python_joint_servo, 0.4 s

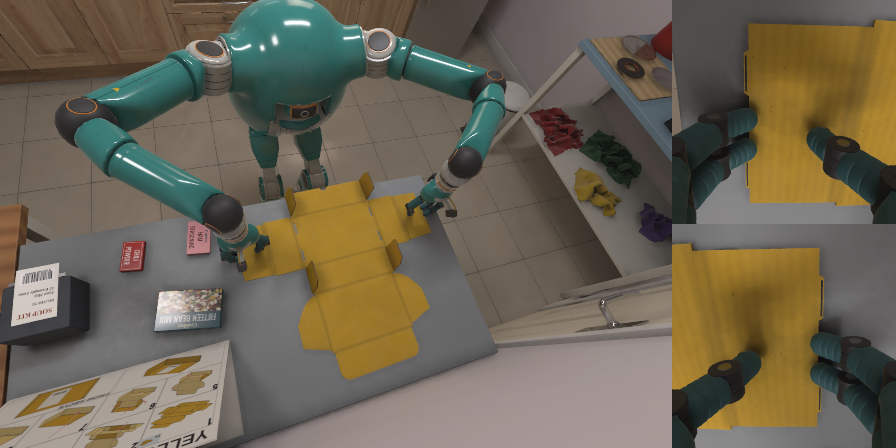R joints 125 80 -91 101 -72 80 -43, 528 -247 20, -1 9 -100, -1 -100 -9, 33, tips 0 -24 146, 12 26 147, -12 25 147. L joints 108 78 -67 101 -79 89 -41, 532 245 21, 0 -9 -100, 0 -100 9, 33, tips 0 24 146, 12 -26 148, -12 -26 148. Torso joints 346. Base. Camera 810 -226 798, -35 26 -90, 31 94 15
right.servo_j([2.184, 1.396, -1.586, 1.769, -1.257, 1.391, -0.749])
right.gripper.move(0.033)
right.move_thumb(0.000, -0.024, 0.146)
right.move_index(0.012, 0.026, 0.147)
right.move_middle(-0.012, 0.025, 0.147)
left.servo_j([1.880, 1.354, -1.162, 1.756, -1.386, 1.559, -0.719])
left.gripper.move(0.033)
left.move_thumb(0.000, 0.024, 0.146)
left.move_index(0.012, -0.026, 0.148)
left.move_middle(-0.012, -0.026, 0.148)
torso.move(0.346)
base.move(0.000, 0.000, 0.000)

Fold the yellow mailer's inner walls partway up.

right.servo_j([2.214, 1.353, -1.596, 1.770, -1.292, 1.440, -0.702])
right.gripper.move(0.018)
right.move_index(0.012, 0.020, 0.146)
right.move_middle(-0.012, 0.021, 0.146)
left.servo_j([1.924, 1.319, -1.195, 1.756, -1.410, 1.599, -0.678])
left.gripper.move(0.018)
left.move_thumb(0.000, 0.024, 0.145)
left.move_index(0.012, -0.020, 0.147)
left.move_middle(-0.012, -0.020, 0.147)
torso.move(0.349)
